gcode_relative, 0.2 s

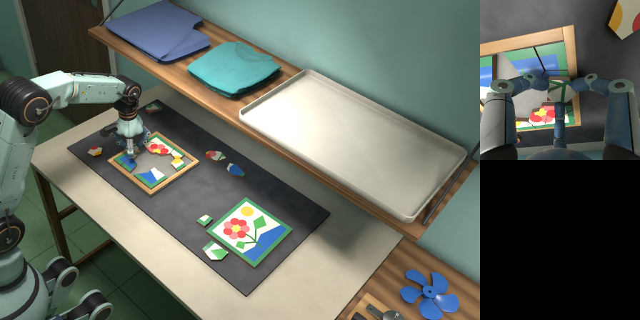R 488 33 43, 0 0 -100, 65 76 0, 38, tips 0 -27 133, 23 14 132, -23 13 132. Base. Camera -240 -985 1178, 58 44 -69, 66 -75 7

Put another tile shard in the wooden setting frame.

G91 G1 X0.9 Y-14.1 Z-0.1 A0.2 B0.1 C18.5 S22.8
